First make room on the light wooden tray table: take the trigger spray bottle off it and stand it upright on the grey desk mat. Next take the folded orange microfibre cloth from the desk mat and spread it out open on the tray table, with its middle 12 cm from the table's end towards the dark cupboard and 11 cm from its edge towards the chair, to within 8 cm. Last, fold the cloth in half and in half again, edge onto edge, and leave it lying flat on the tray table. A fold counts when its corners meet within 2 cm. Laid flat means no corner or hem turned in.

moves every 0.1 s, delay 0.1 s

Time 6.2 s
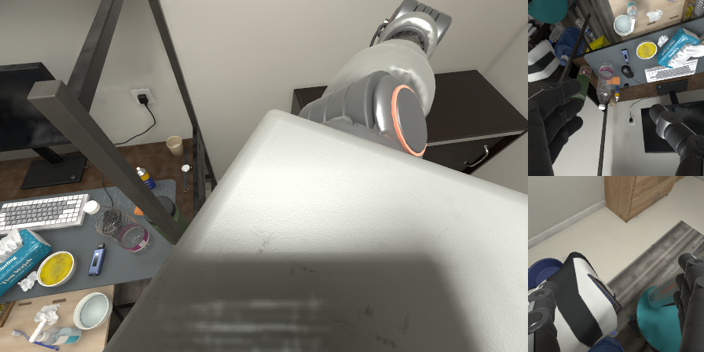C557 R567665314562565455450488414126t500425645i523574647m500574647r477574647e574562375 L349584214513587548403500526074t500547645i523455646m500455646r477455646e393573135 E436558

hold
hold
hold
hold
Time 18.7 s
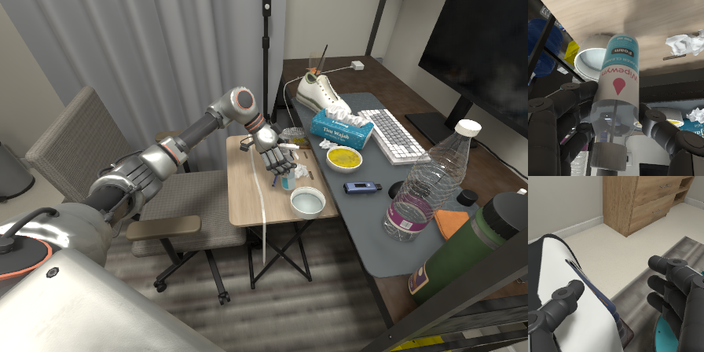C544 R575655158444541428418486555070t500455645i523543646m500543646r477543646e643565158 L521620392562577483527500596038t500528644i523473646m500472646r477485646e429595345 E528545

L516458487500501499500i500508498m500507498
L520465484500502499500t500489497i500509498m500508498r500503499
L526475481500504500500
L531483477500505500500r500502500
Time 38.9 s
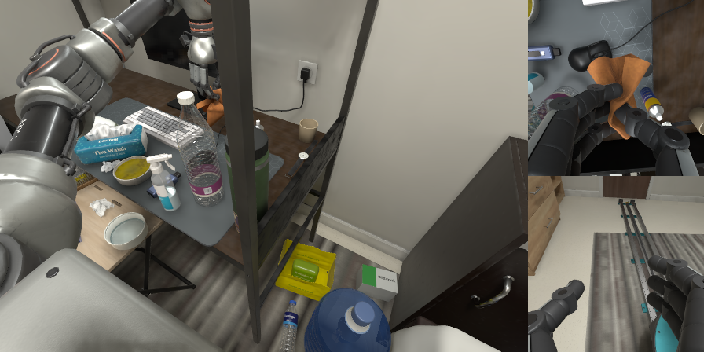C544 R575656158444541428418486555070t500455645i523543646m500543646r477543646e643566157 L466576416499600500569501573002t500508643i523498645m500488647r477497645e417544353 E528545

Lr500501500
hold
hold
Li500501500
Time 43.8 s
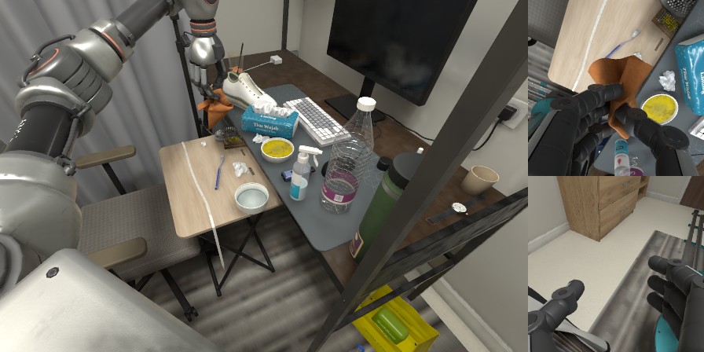C544 R576656158444541428418486555070t500455645i523543646m500543646r477543646e643566157 L466576416499600500569501573002t500507643i523498645m500488647r477498645e417544353 E528545

hold
hold
hold
hold
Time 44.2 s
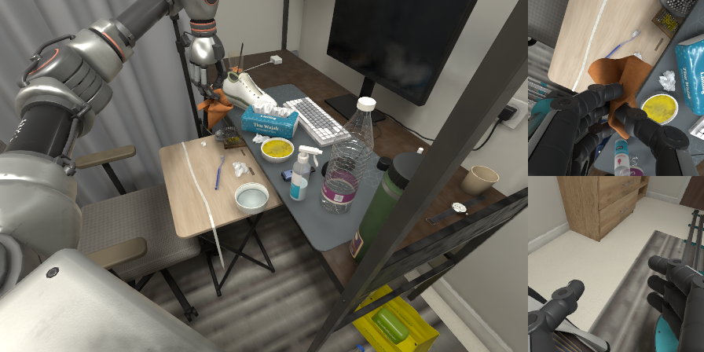C544 R576656158444541428418486555070t500455645i523543646m500543646r477543646e643566157 L466576416499600500569501573002t500507643i523498645m500488647r477498645e417544353 E528545

hold
hold
hold
hold
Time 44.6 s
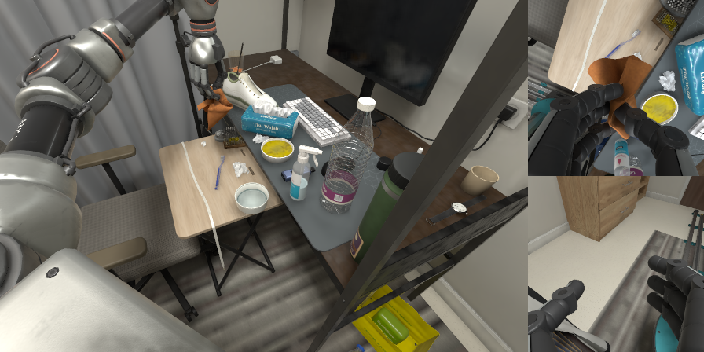C544 R576656158444541428418486555070t500455645i523543646m500543646r477543646e643566157 L466576416499600500569501573002t500507643i523498645m500488647r477498645e417544353 E528545

hold
hold
hold
L499501499
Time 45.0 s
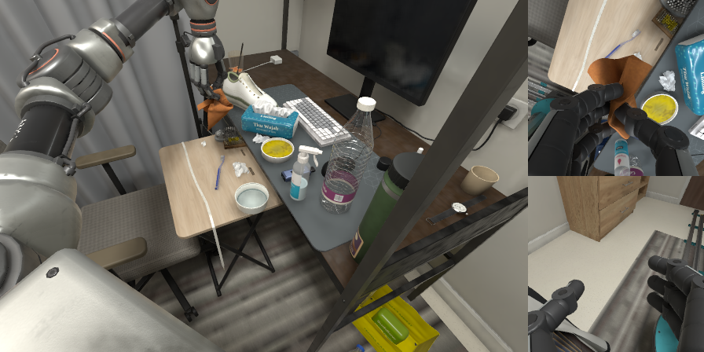C544 R576656158444541428418486555070t500455645i523543646m500543646r477543646e643566157 L466576416499600500569501573002t500507643i523498645m500488647r477498645e417544353 E528545

L493507493500503500500
L485515486500506500500
L476524478500508499500
L470530473500510499500
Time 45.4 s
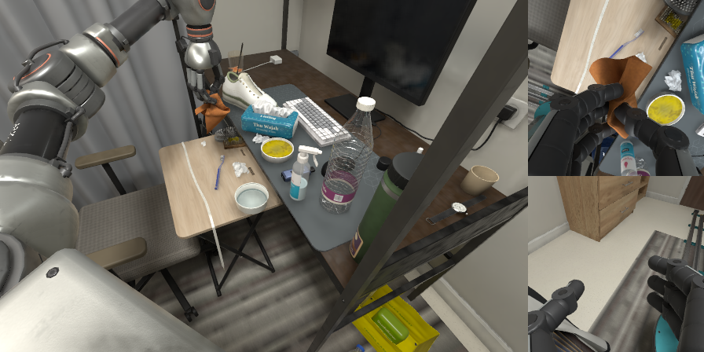C544 R575656158444541428418486555070t500455645i523543646m500543646r477543646e642566157 L462580412499600500572501570002t500507643i523498645m500488647r477498645e412546352 E528545

L467533469499512500500
L467534468499513500500
L467535468499512499500
L466535468499512499500
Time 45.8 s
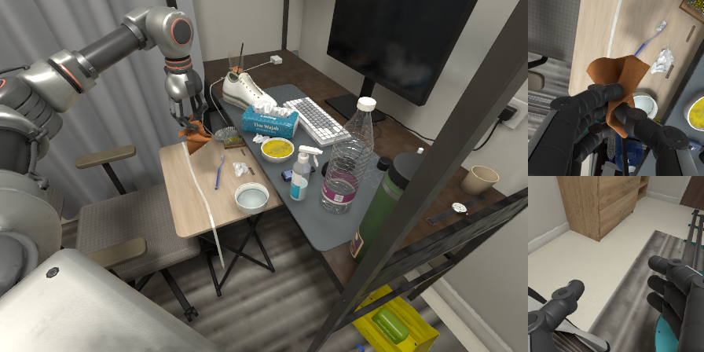C544 R576656158444541428418486555070t500455645i523543646m500543646r477543646e643566157 L449594400499600500583500556002t500507643i523498645m500488647r477498645e393553341 E528545

L469535470499510499500
L474535473500508500500
L479536477500505500500
L484537480
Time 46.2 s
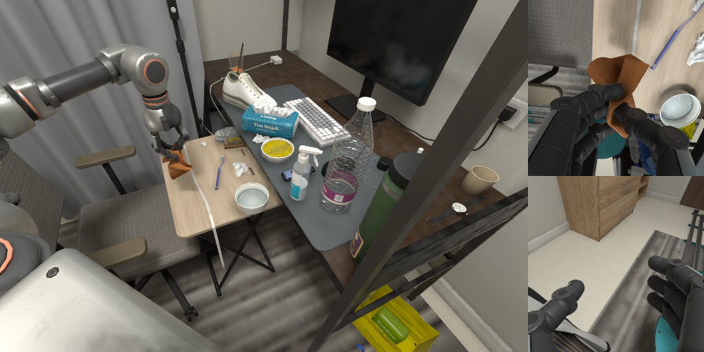C544 R576656158444541428418486555070t500455645i523543646m500543646r477543646e643566158 L436609386500600501590500543002t500507643i523498645m500488647r477498645e378554327 E528545

L490537483499501500500
L495535487
L502532492
L509528496
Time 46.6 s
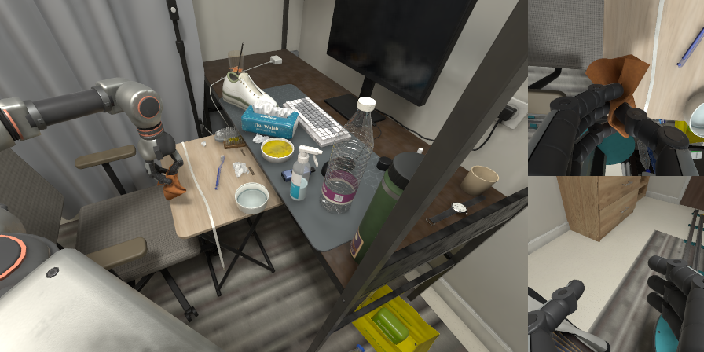C544 R576656158444541428418486555070t500455645i523543646m500543646r477543646e643566158 L431625379500600500591500541002t500507643i523498645m500488647r477498645e373554321 E528545

L516526500
L519525502
L521524503
L522524503
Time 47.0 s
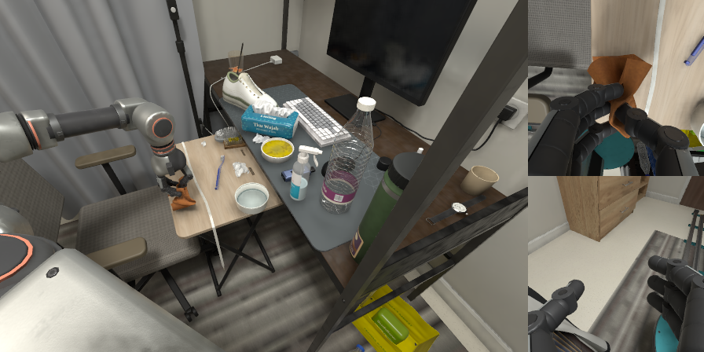C544 R576656158444541428418486555070t500455645i523543646m500543646r477543646e643566157 L437637378500600500591501541002t500507643i523498645m500488647r477498645e377559325 E528545

L523523502e516510515
L522522502
L522521503
L521521503
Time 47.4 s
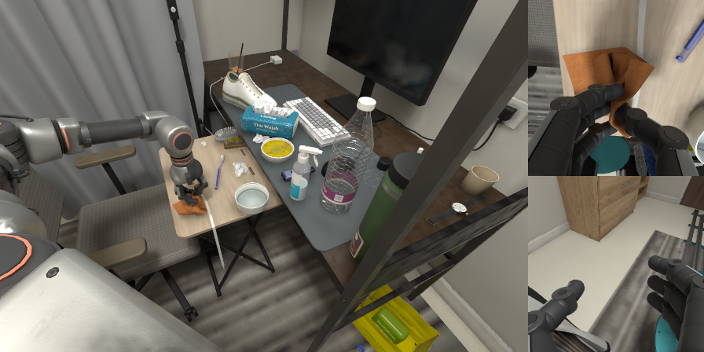C544 R576656158444541428418486555070t500455645i523543646m500543646r477543646e643566157 L447647379500600500591500541002t500507643i523498645m500488647r477498645e384564332 E528545

L519518503
L515513503
L509507501
hold
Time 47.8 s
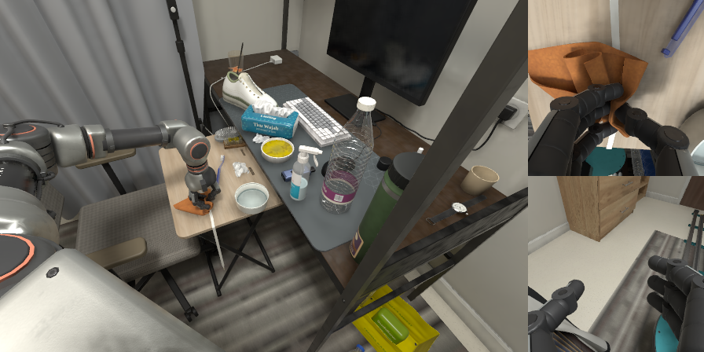C544 R576656158444541428418486555070t500455645i523543646m500543646r477543646e643566157 L455655381499600500591501541002t500507643i523498645m500488647r477498645e391569337 E528545

L500500500
hold
hold
hold
hold
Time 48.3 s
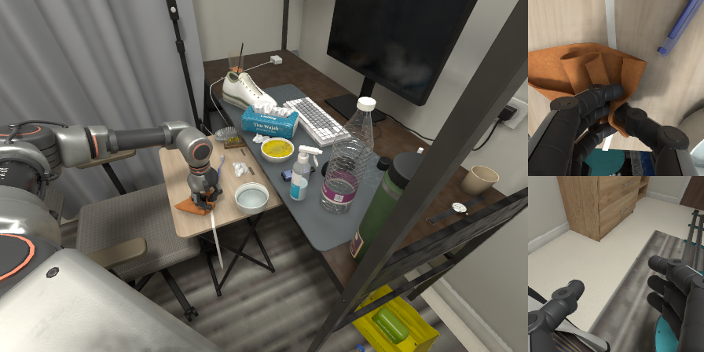C544 R576656158444541428418486555070t500455645i523543646m500543646r477543646e643566158 L456656381500600500591500541002t500507643i523498645m500488647r477498645e391569337 E528545

hold
hold
L502500501500500499500
L503499502t500497498i500497500m500505498r500497500
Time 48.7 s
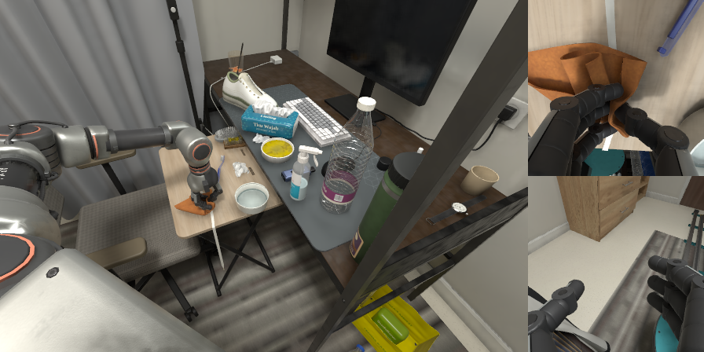C544 R576656158444541428418486555070t500455645i523543646m500543646r477543646e643566158 L456655381500600500591500541002t500507643i523498645m500488647r477498645e391569337 E528545

L504499502t500509501i500486502m500495499r500486502
L504499502t500520502i500478502m500486500r500482502
L504499502t500522502m500484500r500478502
L503499501i500483500m500487500r500483500
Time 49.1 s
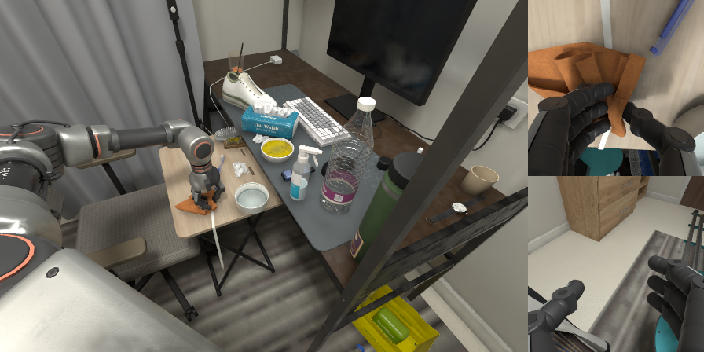C544 R576656158444541428418486555070t500455645i523543646m500543646r477543646e643566157 L457655382500600500591500541019t500517645i523484647m500481647r477485646e392569338 E528545

L503499501t500510500i500490500r500489500
L504499501
L504499502
L503500502
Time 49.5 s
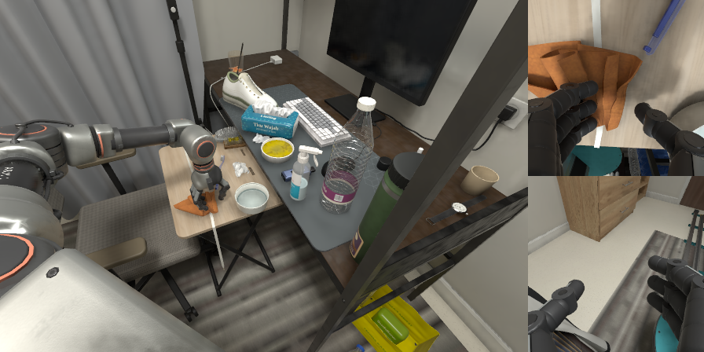C544 R576656158444541428418486555070t500455645i523543646m500543646r477543646e643566158 L459654382501600500591500541041t500530645i523472647m500471647r477472647e393570338 E528545

L503500502
L503500501
L504500501
L504500502
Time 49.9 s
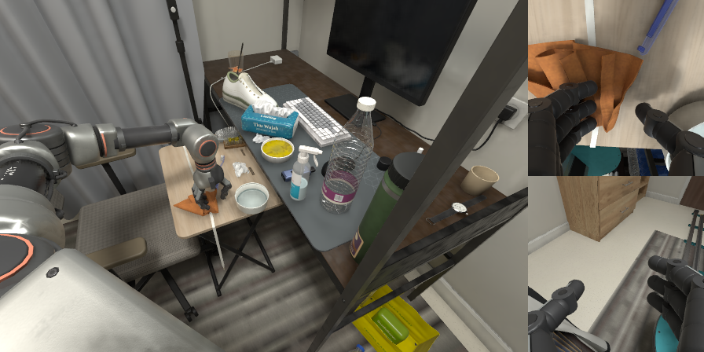C544 R576656158444541428418486555070t500455645i523543646m500543646r477543646e643566158 L460654383500600500591500541042t500531645i523471647m500471647r477471647e395570339 E528545

L504500502
L503500501
L502500501
hold
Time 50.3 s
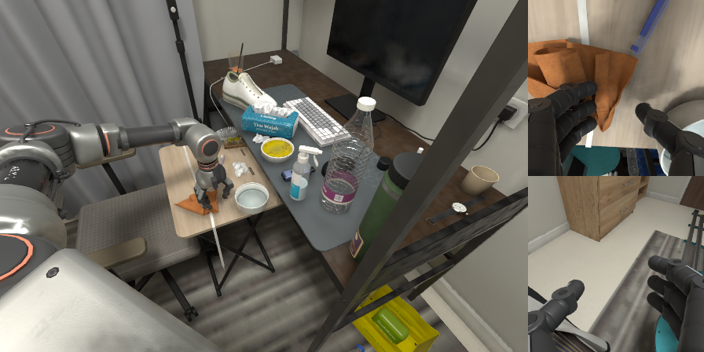C544 R576656158444541428418486555070t500455645i523543646m500543646r477543646e643566157 L462654384500600500591500541042t500531645i523471647m500471647r477471647e396571340 E528545

hold
hold
hold
L500489500t500497500i500502500m500502500r500502500
L499479500501498500500t500495500i500505500m500505500r500505500
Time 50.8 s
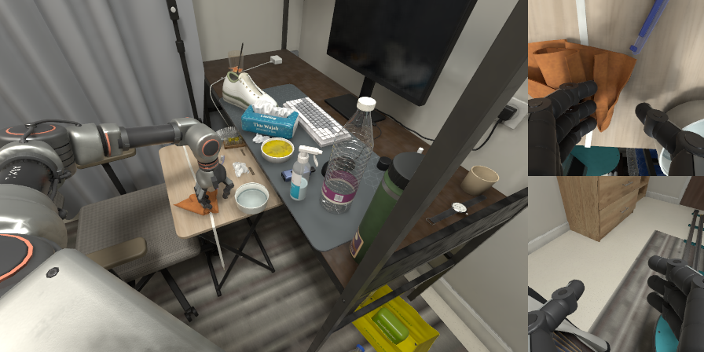C544 R576656158444541428418486555070t500455645i523543646m500543646r477543646e643566157 L462654384500600500591500541042t500531645i523471647m500471647r477471647e396571340 E528545

L496475500502492499500t500495500
L492478501503484498500t500495500i500505500m500505500r500505500
L487486503505476498500t500495500i500505500m500505500r500505500
L484494503507469497500t500497500i500501500m500501500r500501500
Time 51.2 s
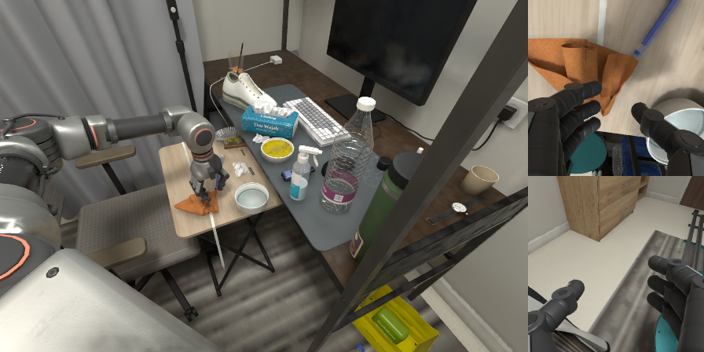C544 R575656158444541428418486555070t500455645i523543646m500543646r477543646e643566158 L460644384502600504583496556032t500526645i523477647m500476647r477477647e392567338 E528545

L483497503508466497500t500494498i500503499m500503499r500503499
L483497503508466497500t500499500i500501500m500501500r500501500
L484497503508466497500t500495499i500503500m500503500r500503500
L484497503508466497500t500501501i500500501m500501501r500500501
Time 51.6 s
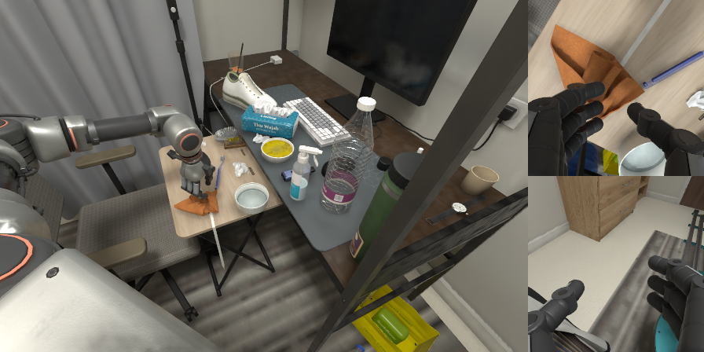C544 R576656158444541428418486555070t500455645i523543646m500543646r477543646e643566158 L452643386501599517545485588025t500522644i523479646m500479646r477479646e385564333 E528545

L484497503508466497500t500497500i500501500m500501500r500501500
L483497503508466497500t500502501i500499500r500499500
L484497503508467497500
L485497504507469497500
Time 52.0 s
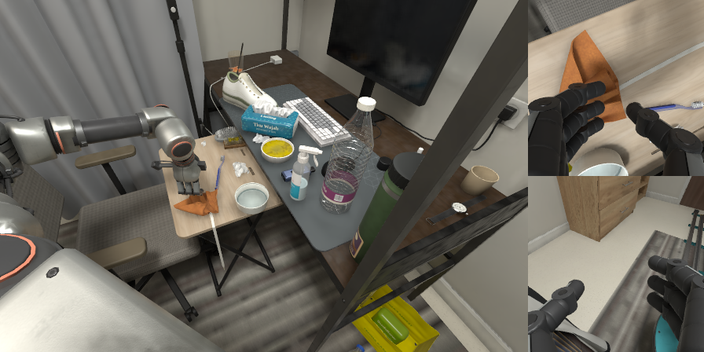C544 R576656158444541428418486555070t500455645i523543646m500543646r477543646e643566158 L445641387494596528496472596023t500521645i523480647m500480646r477480647e381562329 E528545

L488497503505475498500t500501500e499495500
L492499502504483498500
L497499501503491499500
hold
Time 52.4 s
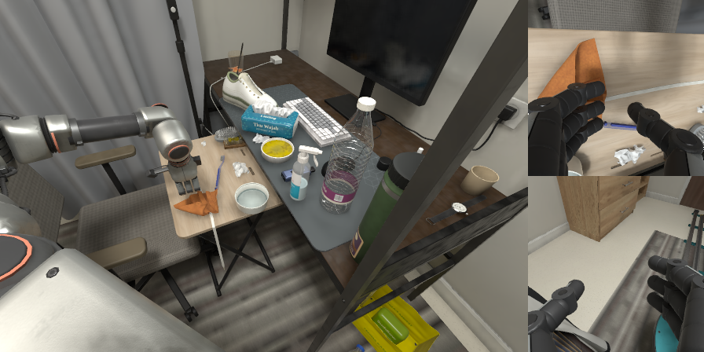C544 R575656158444541428418486555070t500455645i523543646m500543646r477543646e643566157 L440640389487594532464466587024t500522645i523479647m500480646r477479647e380561329 E528545

L500500500
hold
L498501500499500500500
L491506497499495500500
L483511495500490500500
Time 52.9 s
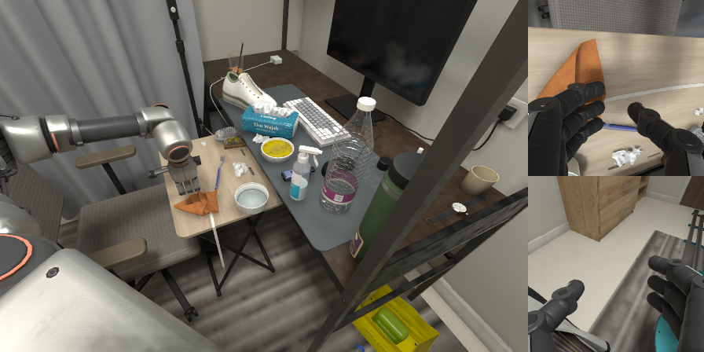C544 R575656158444541428418486555070t500455645i523543646m500543646r477543646e643566158 L440640389487594532464466587024t500522645i523479647m500480646r477479647e380561328 E528545

L478517494500488500500
L477522494500488500500
L485524496500492500500
L494525498
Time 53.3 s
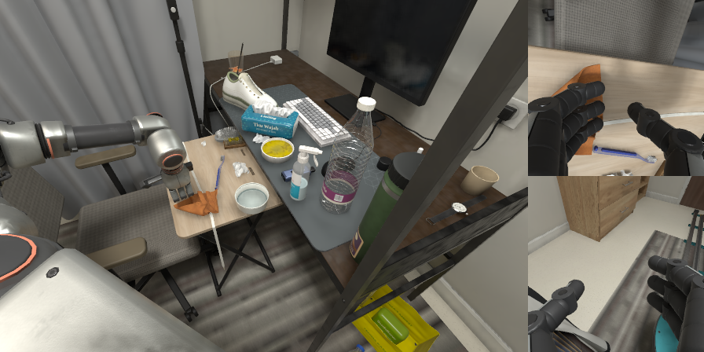C544 R576656158444541428418486555070t500455645i523543646m500543646r477543646e643566158 L431647386482594529450466579024t500522645i523479647m500480646r477479647e378561326 E528545

L499520499499499500500
L501514499500500500500
L506507493500506500500
L510502486500512500500
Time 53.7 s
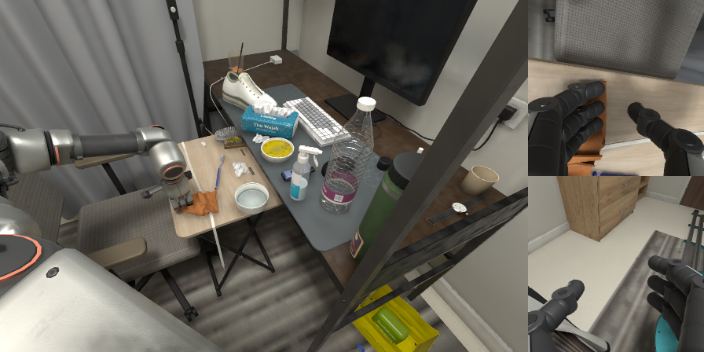C544 R576656158444541428418486555070t500455645i523543646m500543646r477543646e643566157 L430656385481594528447466578024t500522645i523479646m500480646r477479646e379564327 E528545

L512501483500514500500m500498501
L513501482500515500500
L514501482500516500500i500498501
L514501482500516500500m500497501r500498501
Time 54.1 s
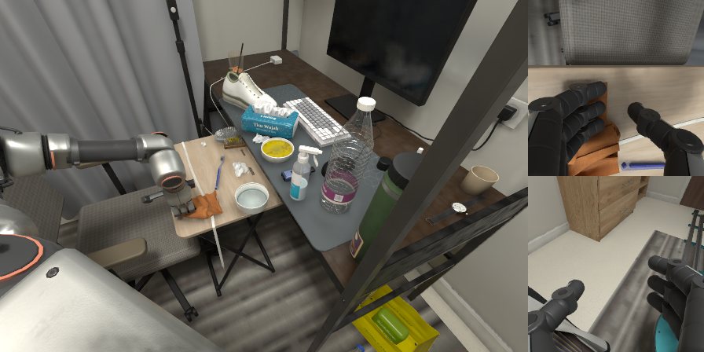C544 R576656158444541428418486555070t500455645i523543646m500543646r477543646e643566158 L435656379486594531463466587023t500522645i523481646m500481646r477481646e378563326 E528545

L514501481499516500500
L514501481499516500500
L514501481500515500500i500497501m500497501r500497501
L513501482500515500500m500496501
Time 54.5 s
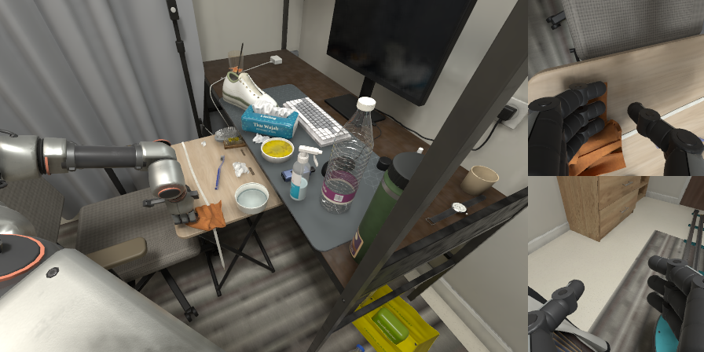C544 R575656158444541428418486555070t500455645i523543646m500543646r477543646e643566158 L441656371494594533485466593024t500522645i523480646m500481646r477481646e376562324 E528545

L512501484500515500500
L511502485500513499500
L507502490500508499500r500497501
Li500497501
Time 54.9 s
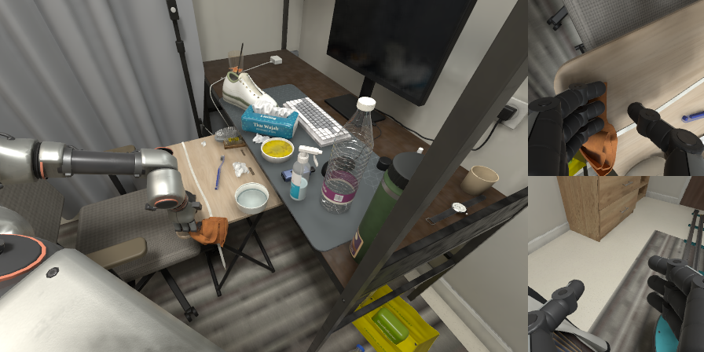C544 R575656158444541428418486555070t500455645i523543646m500543646r477543646e643566158 L446656365501594534504466594024t500522645i523480646m500480646r477480646e375562323 E528545

hold
Lm500496502
hold
Li500496501r500496501
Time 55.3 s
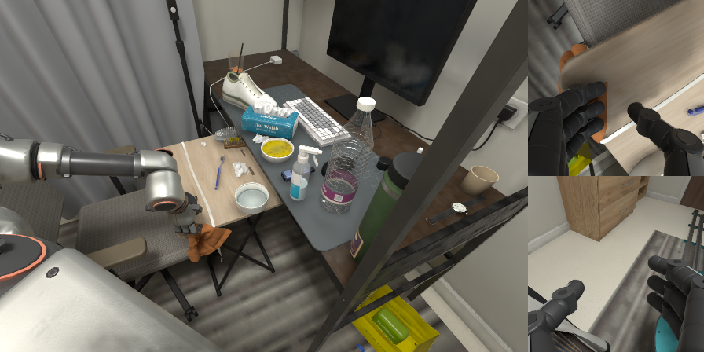C544 R576656158444541428418486555070t500455645i523543646m500543646r477543646e643566158 L447656364502594534506466594024t500522645i523480646m500480646r477480646e375562323 E528545

hold
Lm500495501
hold
hold
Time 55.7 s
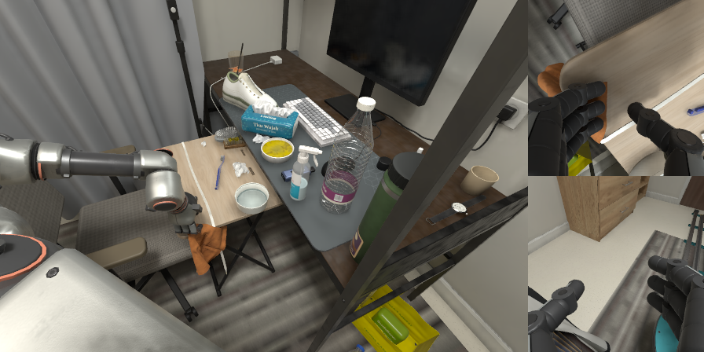C544 R575656158444541428418486555070t500455645i523543646m500543646r477543646e643566158 L447656364502594534506466594024t500522645i523480646m500480647r477479647e375562323 E528545

L500502500
hold
Lr500497501
hold
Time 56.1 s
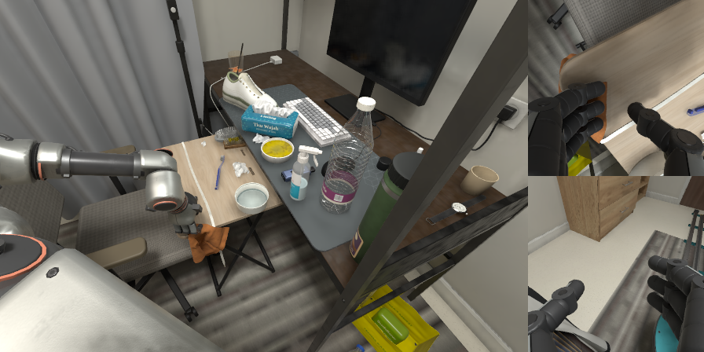C544 R575656158444541428418486555070t500455645i523543646m500543646r477543646e643566158 L447656364502594534506466594025t500522645i523480647m500480647r477479647e375562323 E528545

hold
hold
Lm500495501
hold
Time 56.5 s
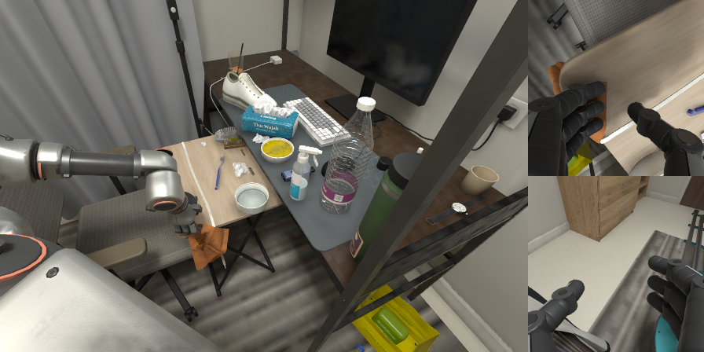C544 R575656158444541428418486555070t500455645i523543646m500543646r477543646e643566158 L447656364502594534506466594025t500522645i523479647m500480647r477479647e375562323 E528545

hold
hold
Lr500498501
Li500497502
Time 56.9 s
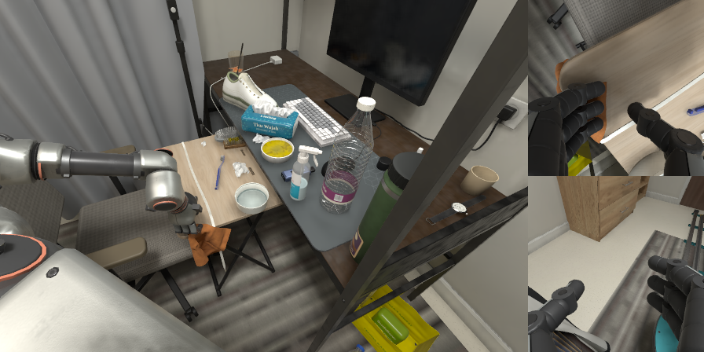C544 R575656158444541428418486555070t500455645i523543646m500543646r477543646e643566158 L447656364502594534506466594025t500522645i523479647m500479646r477479647e375562323 E528545

hold
hold
hold
Li500496501m500497502
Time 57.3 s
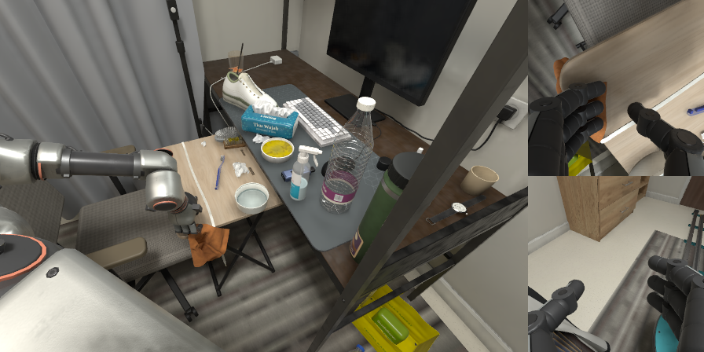C544 R575656158444541428418486555070t500455645i523543646m500543646r477543646e643566158 L447656364502594534506466594026t500522645i523480647m500479647r477479647e375562323 E528545

hold
hold
Li500496500m500497501
Lr500498500
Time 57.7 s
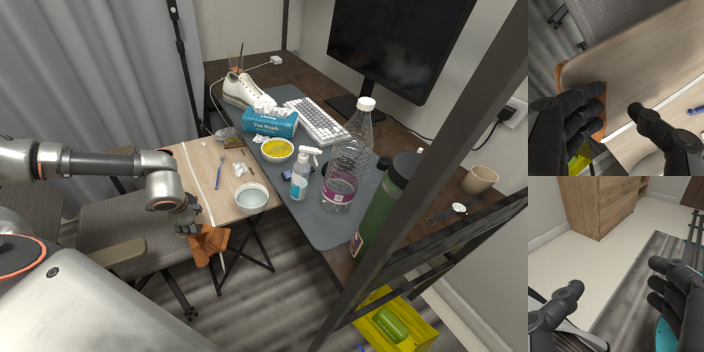C544 R575656158444541428418486555070t500455645i523543646m500543646r477543646e643566158 L447656364502594534506466594025t500522645i523480647m500479647r477479647e375562323 E528545

hold
hold
hold
hold
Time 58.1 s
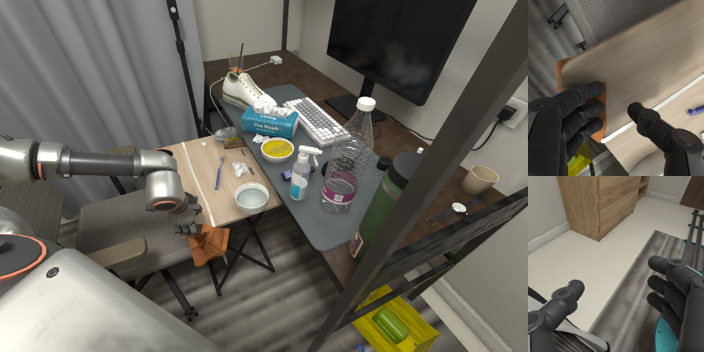C544 R575656158444541428418486555070t500455645i523543646m500543646r477543646e643566158 L447656364502594534506466594025t500522645i523479646m500479647r477479647e375562323 E528545

Li500498501
Lr500499501
hold
hold
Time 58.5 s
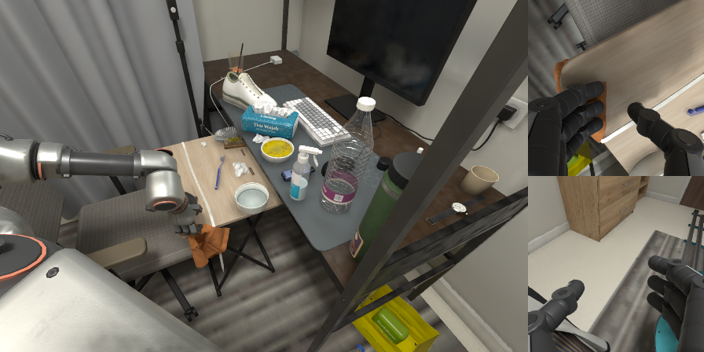C544 R575656158444541428418486555070t500455645i523543646m500543646r477543646e643566158 L447656364502594534506466594025t500522645i523479647m500479647r477479647e375562323 E528545

Lm500497500r500499500
Li500498501
hold
L500502501m500497501
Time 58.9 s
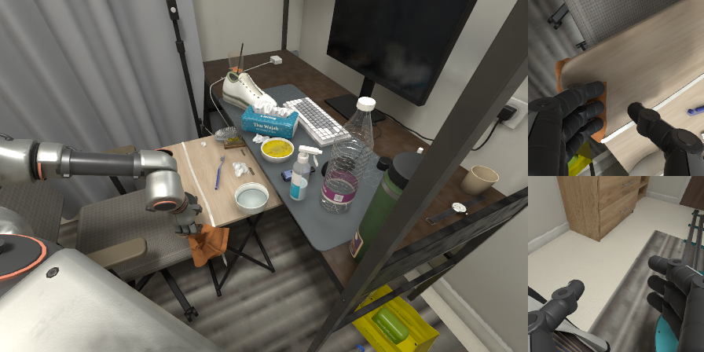C544 R575656158444541428418486555070t500455645i523543646m500543646r477543646e643566158 L447656364502594534506466594025t500522645i523479647m500479646r477479647e375562323 E528545

Li500498501
hold
L500502501500500500500
hold
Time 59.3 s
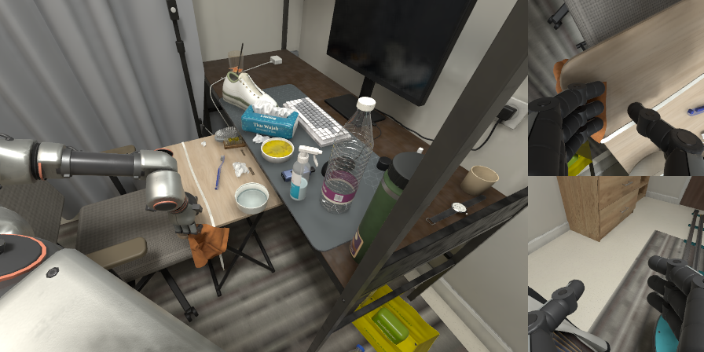C544 R575656158444541428418486555070t500455645i523543646m500543646r477543646e643566158 L447656364502594534506466594025t500522645i523479647m500479646r477479647e375562323 E528545

hold
Li500499501m500498501
hold
hold
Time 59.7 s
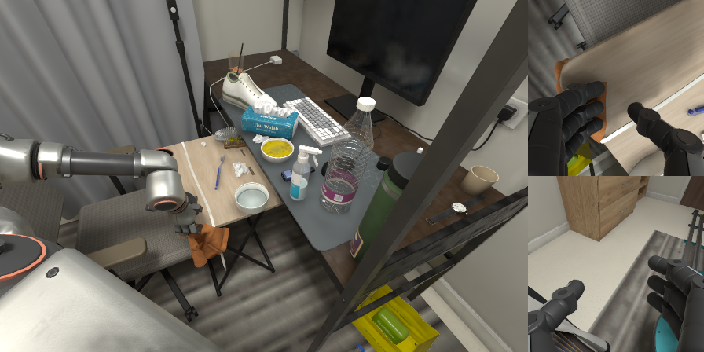C544 R575656158444541428418486555070t500455645i523543646m500543646r477543646e643566158 L447656364502594534506466594025t500522645i523479647m500479646r477479647e375562323 E528545

Lr500500501
hold
Li500498500
Lr500499500
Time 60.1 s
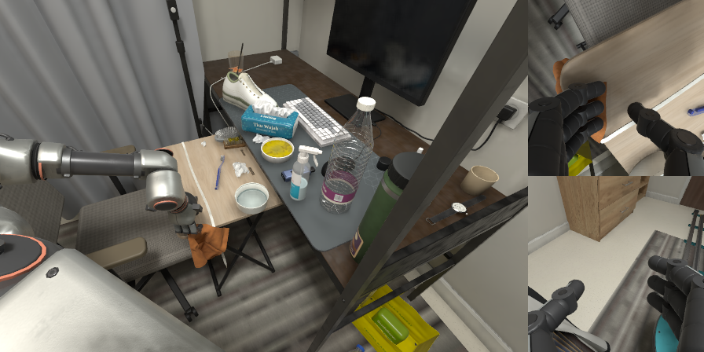C544 R575656158444541428418486555070t500455645i523543646m500543646r477543646e643566158 L447656364502594534506466594025t500522645i523480647m500479647r477480647e375562323 E528545

Lr500499500
Lm500498501
Lr500499500
hold
